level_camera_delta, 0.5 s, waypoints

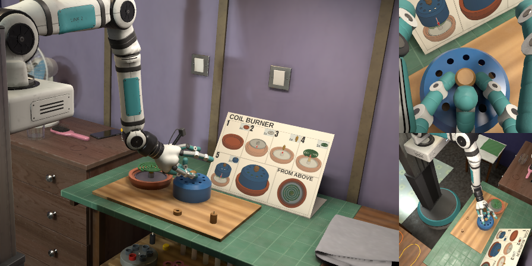R 13 586 1478, 77 55 34, -17 67 -72, 71, tips 0 -90 147, 86 -28 147, 12 16 152, 13 -17 93, -19 -7 152. Camera 693, 2 29 96, 100 -7 0

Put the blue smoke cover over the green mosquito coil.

R464422524501500501485t500500500i500500500m494493497r500500500l508503497
